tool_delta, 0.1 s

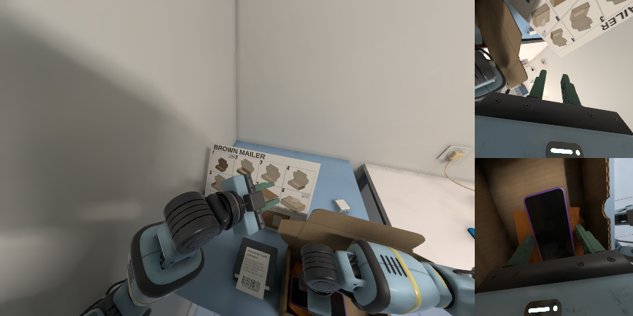R 229 607 106, 24 97 -8, -32 0 -95, 81. L 83 313 250, 75 36 56, -26 -60 75, 30. Base. Camera 1381, 0 63 78, 100 0 0

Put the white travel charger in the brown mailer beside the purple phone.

R506500486500500500500 L500500500 B500500500
